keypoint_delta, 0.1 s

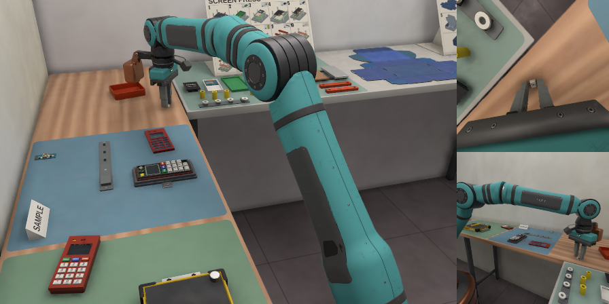R -198 535 1269, 0 100 0, -28 0 -96, 20. Camera 1372, 0 49 87, 100 0 0

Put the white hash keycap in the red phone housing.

R500500500497501488504501512
